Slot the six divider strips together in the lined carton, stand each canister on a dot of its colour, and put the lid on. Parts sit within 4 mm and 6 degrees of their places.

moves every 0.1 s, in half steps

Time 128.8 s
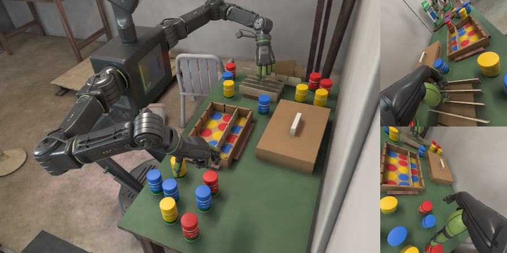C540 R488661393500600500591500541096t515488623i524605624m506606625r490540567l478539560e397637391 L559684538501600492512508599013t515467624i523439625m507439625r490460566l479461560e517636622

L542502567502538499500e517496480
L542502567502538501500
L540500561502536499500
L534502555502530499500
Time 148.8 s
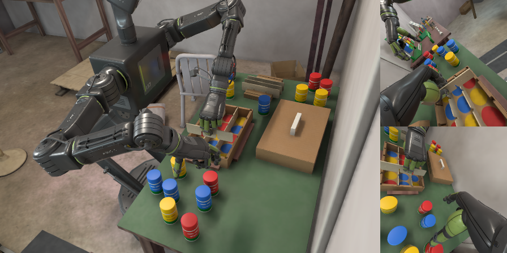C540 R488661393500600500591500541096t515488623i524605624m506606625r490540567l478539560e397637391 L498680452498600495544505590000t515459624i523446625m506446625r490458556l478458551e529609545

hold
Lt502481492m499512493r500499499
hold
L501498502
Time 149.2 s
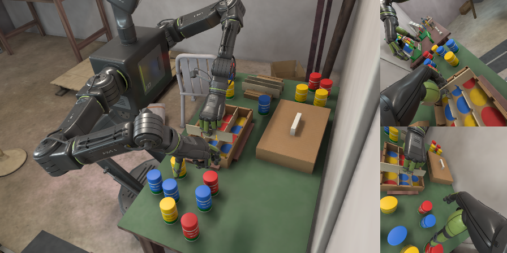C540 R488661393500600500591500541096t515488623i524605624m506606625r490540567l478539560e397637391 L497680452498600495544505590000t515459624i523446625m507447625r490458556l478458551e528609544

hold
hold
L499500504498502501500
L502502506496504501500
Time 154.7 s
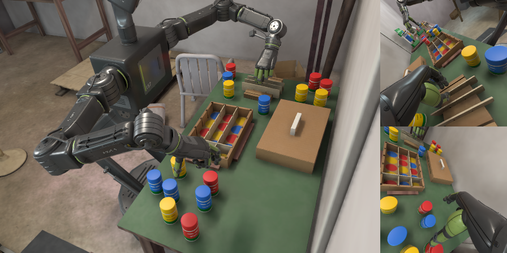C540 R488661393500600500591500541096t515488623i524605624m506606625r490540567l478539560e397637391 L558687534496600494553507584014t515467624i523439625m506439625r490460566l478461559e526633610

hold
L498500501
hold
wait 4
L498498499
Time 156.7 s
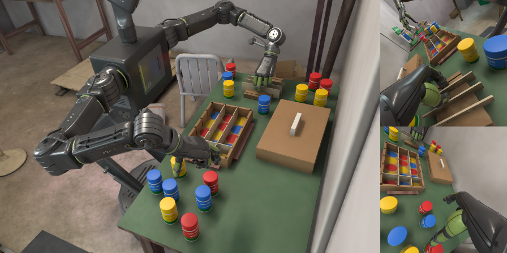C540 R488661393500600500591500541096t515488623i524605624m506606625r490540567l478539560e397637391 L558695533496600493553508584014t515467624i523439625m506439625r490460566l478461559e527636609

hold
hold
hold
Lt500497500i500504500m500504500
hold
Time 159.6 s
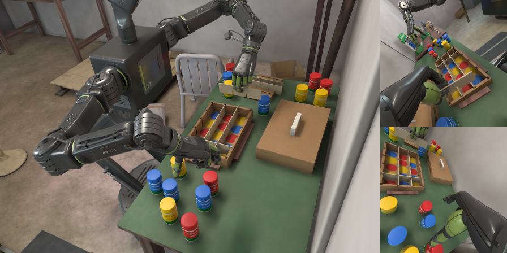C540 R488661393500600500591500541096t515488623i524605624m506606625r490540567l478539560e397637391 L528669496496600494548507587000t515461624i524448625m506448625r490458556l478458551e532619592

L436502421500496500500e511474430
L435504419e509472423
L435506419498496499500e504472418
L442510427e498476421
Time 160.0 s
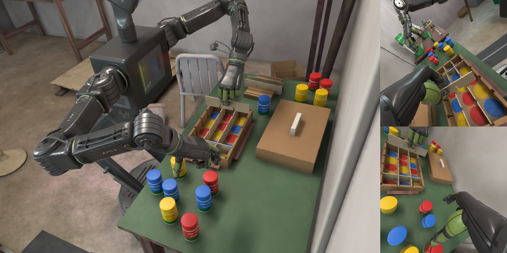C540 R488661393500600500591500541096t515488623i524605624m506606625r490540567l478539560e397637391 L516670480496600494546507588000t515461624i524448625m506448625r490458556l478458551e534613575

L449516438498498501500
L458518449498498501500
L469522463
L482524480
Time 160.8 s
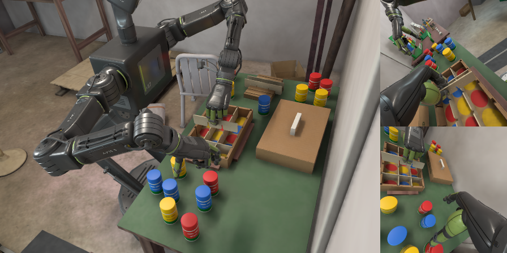C540 R488661393500600500591500541096t515488623i524605624m506606625r490540567l478539560e397637391 L503679464496600494544507589000t515461624i524448625m506448625r490458556l478458551e533612559

L501500502
hold
hold
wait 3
L499498504t503483494i497510496r500499500
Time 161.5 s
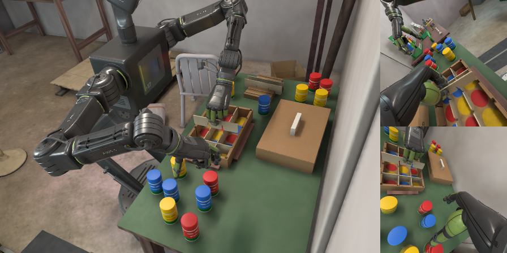C540 R488661393500600500591500541096t515488623i524605624m506606625r490540567l478539560e397637391 L504679464497600494544507589000t515461624i524448625m506448625r490458556l478458551e533612559

hold
hold
hold
L501498504499500502500
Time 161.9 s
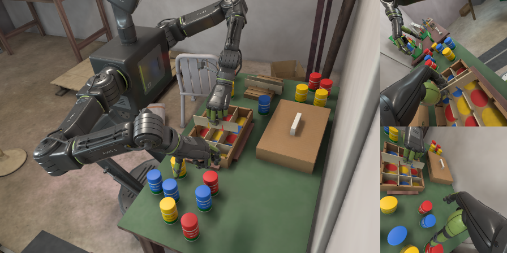C540 R488661393500600500591500541096t515488623i524605624m506606625r490540567l478539560e397637391 L504679464497600494544507589000t515461624i523448625m506448625r490457556l478458551e533612559

L502500506497500505500
L500506506497498505500
L500512506497498505500
L499516504e504510501
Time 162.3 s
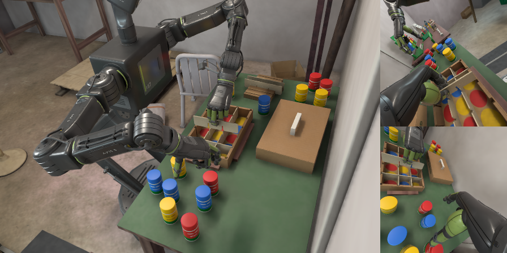C540 R488661393500600500591500541096t515488623i524605624m506606625r490540567l478539560e397637391 L504681465493599492543511590000t515461624i523448625m506448625r490457556l478458551e534615561

L499516504e501504496
L499518502e500504494
L499518502
L499526502
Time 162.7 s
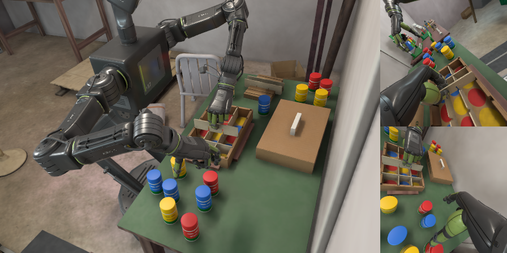C540 R488661393500600500591500541096t515488623i524605624m506606625r490540567l478539560e397637391 L504685465493599492543511590000t515461624i523448625m506448625r490457556l478458551e535617560

L499534502
L501536502
L501534504
L499528502
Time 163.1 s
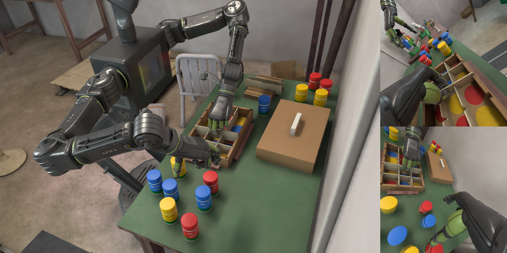C540 R488661393500600500591500541096t515488623i524605624m506606625r490540567l478539560e397637391 L504693465493599491543511590000t515461624i523448625m506448624r490457556l478458551e536621558

L499520502
L499510504
L499506504
hold
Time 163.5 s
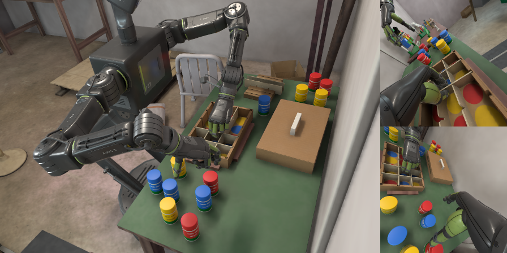C540 R488661393500600500591500541096t515488623i524605624m506606625r490540567l478539560e397637391 L504695465493599491543511590000t515461624i523448625m506448625r490457556l478458551e536622558

hold
Lt502487495i498508496m499506497
Lt501496499i499503499m500502499
Lt500501500i500499500m500499500
Lt500503500i500497500m500497500
Lt500505500i500495500m500495500
Lt500506500i500493500m500493500r500501502l500501504
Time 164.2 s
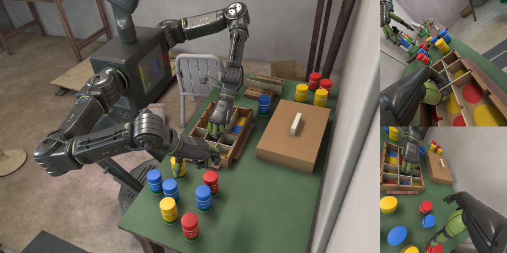C540 R488661393500600500591500541096t515488623i524605624m506606625r490540567l478539560e397637391 L504696465493599492543511590004t515464624i523445625m506445625r490457556l478458551e536622558

Lt500503500i501493500r500502506l500501503
Li501496500r500501504l501502506
Lr500501503l500500503
L499486502r500500502l500500503e498490499
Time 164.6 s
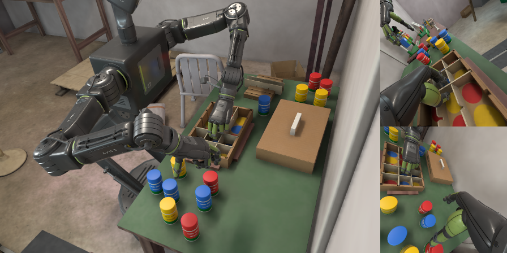C540 R488661393500600500591500541096t515488623i524605624m506606625r490540567l478539560e397637391 L504696465493599492543511590013t515467624i524439625m506439625r490459561l478460556e536622558

L501474504l500500502e497486505
L508464512r500500502e499486517
L515458525500502500500r500500502e501490533
L532462545l501500501e503500555
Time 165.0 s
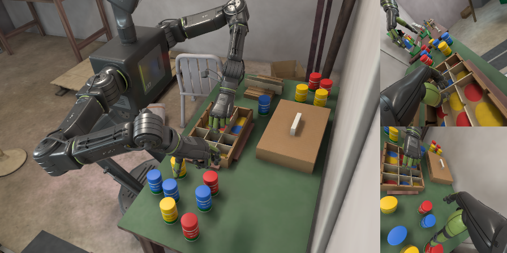C540 R488661393500600500591500541096t515488623i524605624m506606625r490540567l478539560e397637391 L506689467493599492543511589013t515467624i524439625m506439625r490459563l478460558e536619562

L545470564500502500500r500500502e503510576
L555478576500504500500e501520583
L559484583l500501501e496522587
L562490586501504498500r500501501e490522582
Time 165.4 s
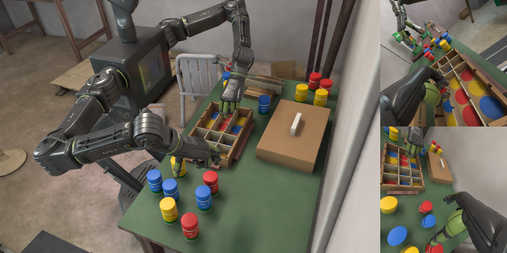C540 R488661393500600500591500541096t515488623i524605624m506606625r490540567l478539560e397637391 L518684483493599491545511589013t515467624i524439625m506439625r490459565l479460559e536623580

L562494584e487522577
L562494584502504499500e484522569
L562496584502504499500e481516564
L562498586501504498500
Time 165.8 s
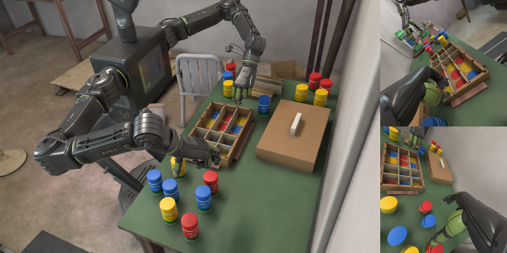C540 R488661393500600500591500541096t515488623i524605624m506606625r490540567l478539560e397637391 L530683499494600492548510587013t515467624i524439625m506439625r490460566l479461559e532627597

L564498586
L564498586502502499500
L562500584502504499500e483508534
L562500584501504498500e485504527
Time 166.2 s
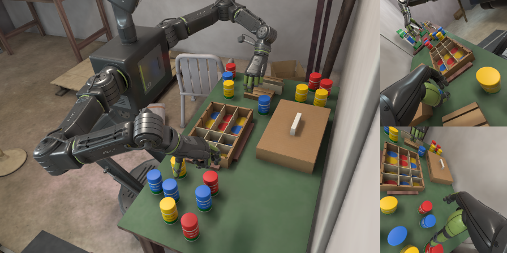C540 R488661393500600500591500541096t515488623i524605624m506606625r490540567l478539560e397637391 L544683517495600493550509586013t515467624i524439625m506439625r490460566l479461559e527631607

L561500582501504498500e488508522
L554502574e492508515
L545504562501502498500e495506510
L535508548501502498500e497506505
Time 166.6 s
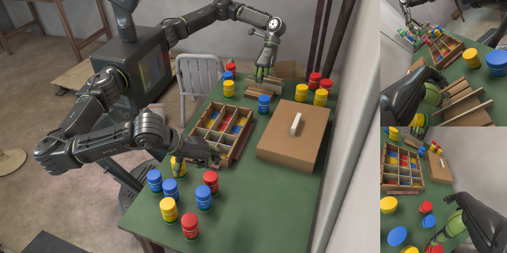C540 R488661393500600500591500541096t515488623i524605624m506606625r490540567l478539560e397637391 L559684536496600493552508585013t515467624i524439625m506439625r490460566l479461559e525633611

L524510535e500502500
L511508518e500502500
L501508504
hold
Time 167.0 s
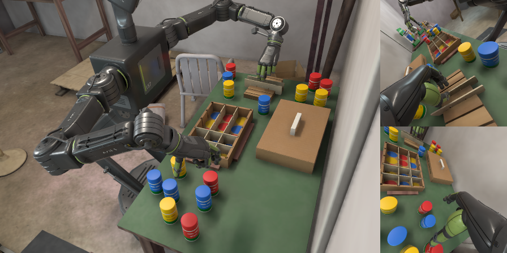C540 R488661393500600500591500541096t515488623i524605624m506606625r490540567l478539560e397637391 L562687540496600493552508585013t515467624i524439625m506439625r490460566l479461559e525633611

L498502501
hold
L498498501
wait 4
L498498501
L498498499
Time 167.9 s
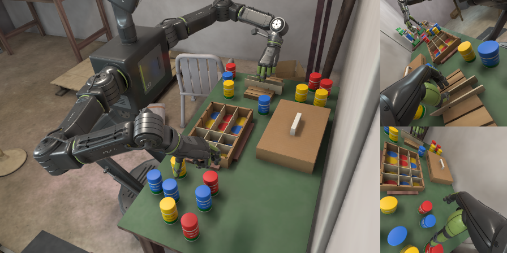C540 R488661393500600500591500541096t515488623i524605624m506606625r490540567l478539560e397637391 L562687540497600493552507585013t515467624i524439625m506439625r490460566l479461559e525634611

hold
hold
hold
L498510501500502500500
L498520501
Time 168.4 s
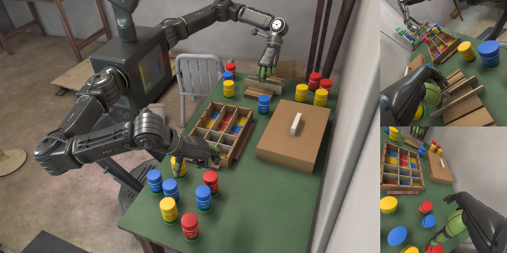C540 R488661393500600500591500541096t515488623i524605624m506606625r490540567l478539560e397637391 L562688540497600493553507584013t515467624i524439625m506439625r490460566l479461559e525634611

L498526501
L498526501
L498520501
L499514502
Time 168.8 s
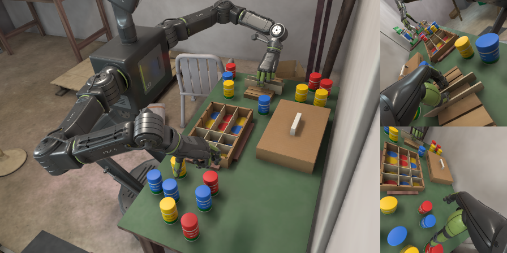C540 R488661393500600500591500541096t515488623i524605624m506606625r490540567l478539560e397637391 L562694540496600493553508584013t515467624i524439625m506439625r490460566l479461559e526636611

L499506502
L498500501
hold
hold
Lt500496500i500504500m500504500
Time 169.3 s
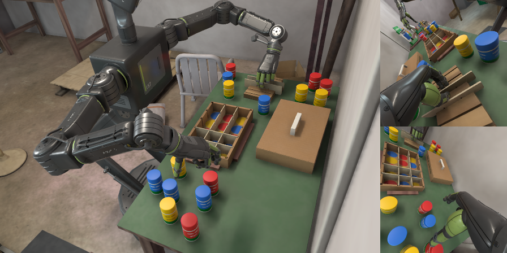C540 R488661393500600500591500541096t515488623i524605624m506606625r490540567l478539560e397637391 L562695540496600493553508584013t515467624i524439625m506439625r490460566l479461559e526636611

hold
Lm500504500
Lt500497500i500504500m500504500
Lt500497500i500504500m500504500
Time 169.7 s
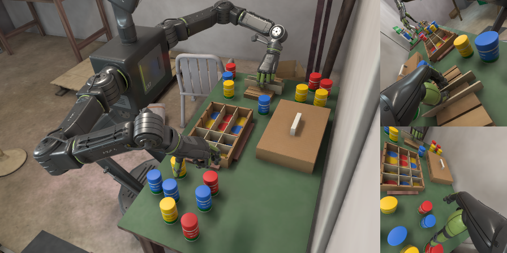C540 R488661393500600500591500541096t515488623i524605624m506606625r490540567l478539560e397637391 L562695540496600493553508584005t515463624i524443625m506444625r490460566l479461559e526636611

Lt500501500i500504500m500504500
Li500504500m500505500
Lt500497499i499501500m500501500
Lt501487496i499503498m500503498r500500498l500499498
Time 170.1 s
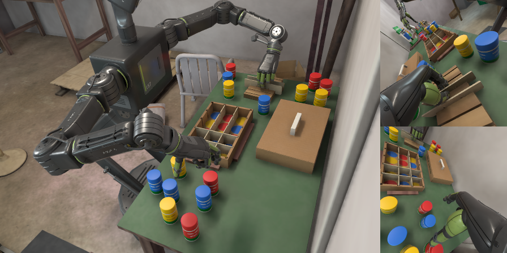C540 R488661393500600500591500541096t515488623i524605624m506606625r490540567l478539560e397637391 L562695540496600493553508584002t515464624i524447625m506448625r490460566l479461559e526636611

Lt502480493i498506497m499505496r500500497l501500497
Lt502480492i498508496m499507495
L498492501t502482493m499508495r500500497l501499497
L498484501r500500497l501499498
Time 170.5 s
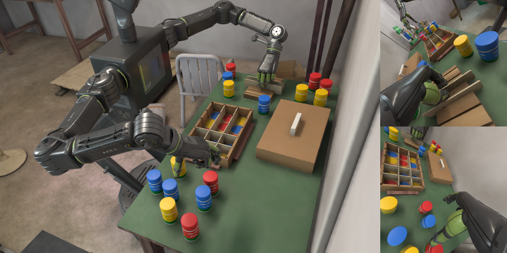C540 R488661393500600500591500541096t515488623i524605624m506606625r490540567l478539560e397637391 L562694540496600493553508584000t515460623i523447625m506447624r491460563l479461556e526636611

L498474501l500500498
L498466501r500500497l500500498
L498454499e498480501
L494442493
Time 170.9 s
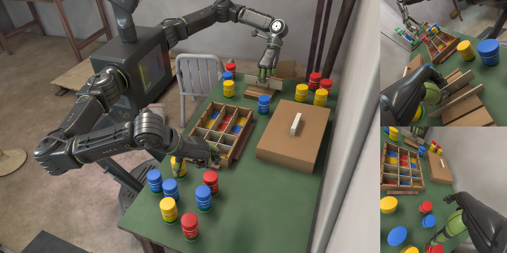C540 R488661393500600500591500541096t515488623i524605624m506606625r490540567l478539560e397637391 L562687539497600493553507584000t515460623i523447625m506447624r491460559l479460554e525634611

L481434478r499499498l500499498
L466436460500498500500
L450444442500496500500
L440456428r500499499l500499499e506474484
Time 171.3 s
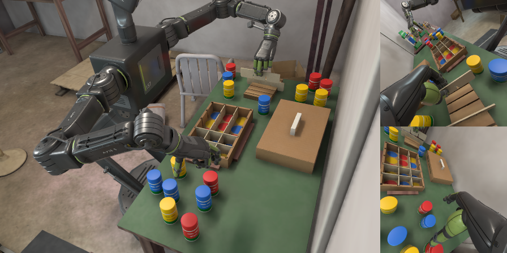C540 R488661393500600500591500541096t515488623i524605624m506606625r490540567l478539560e397637391 L555674531497600494552507585000t515460623i523447625m506447624r490459557l479459552e525629610

L434470421500496500500e510474476
L431480418e513480471
L431488418498496501500t502484494r500499499e515482466
L431494418498496501500e518482460
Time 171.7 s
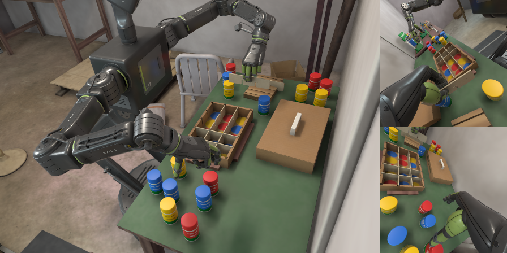C540 R488661393500600500591500541096t515488623i524605624m506606625r490540567l478539560e397637391 L540670513497600494550507586000t515460623i523447625m506447624r490458557l478458551e528624604

L431498420498496501500e518480453
L431502420500496500500e518476445
L431504420500496500500e518478439
L431506420498496501500e516476431
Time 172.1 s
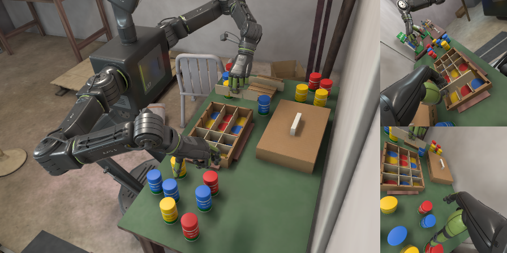C540 R488661393500600500591500541096t515488623i524605624m506606625r490540567l478539560e397637391 L527670497497600494548506588000t515460624i523447625m506447624r490458556l478458551e532619592

L440510428498496501500e512476432
L446514436e508480435
L457518450498498499500
L467524464
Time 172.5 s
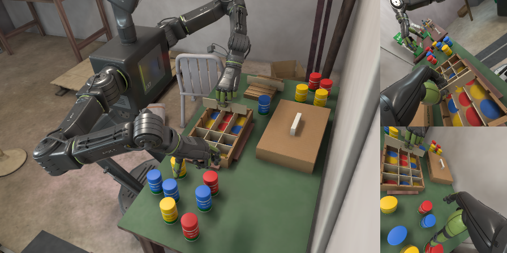C540 R488661393500600500591500541096t515488623i524605624m506606625r490540567l478539560e397637391 L513674480497600494545507589000t515460624i523447625m506447624r490458556l478458551e534614577

L479524479498498501500
L490522493
L496516501
L499510502
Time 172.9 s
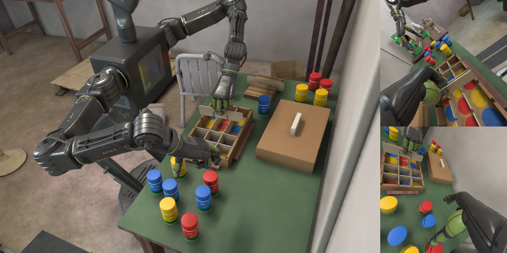C540 R488661393500600500591500541096t515488623i524605624m506606625r490540567l478539560e397637391 L510679477497600494544507589000t515460624i523447625m506447624r490458556l478458551e535615573

L501504502
hold
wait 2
L499498502
hold
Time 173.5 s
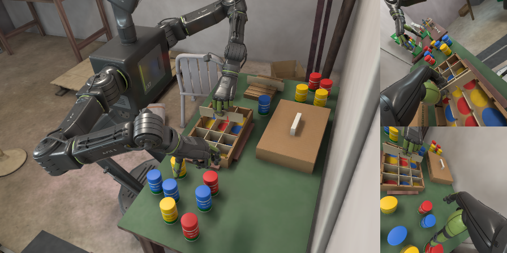C540 R488661393500600500591500541096t515488623i524605624m506606625r490540567l478539560e397637391 L510680477497600493544507589000t515460624i523447625m506447624r490458556l478458551e535616573

L500506506498502501500
L502512508497502503500
L502516506t501484493m500508496r500499500
L501516504499500502500
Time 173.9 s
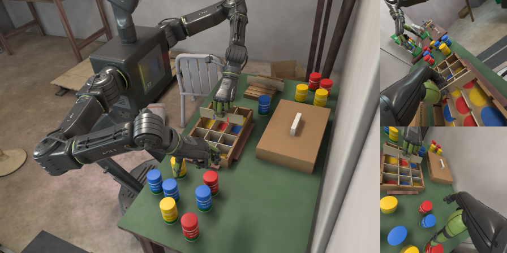C540 R488661393500600500591500541096t515488623i524605624m506606625r490540567l478539560e397637391 L510682477495600492545509589000t515460624i523447625m506447624r490458556l478458551e535619574

L499518502
L499520502e501504496
L499526502
L499532502
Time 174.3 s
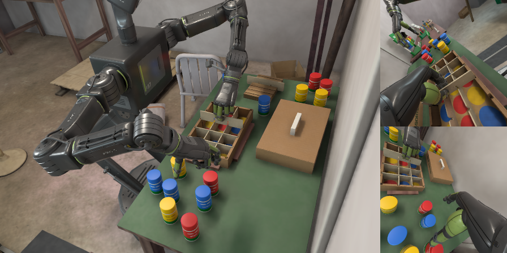C540 R488661393500600500591500541096t515488623i524605624m506606625r490540567l478539560e397637391 L510687477494600492545510589000t515460623i523447625m507447624r490457556l478458551e536621573

L499536502
L499536504
L499528504
L501520502
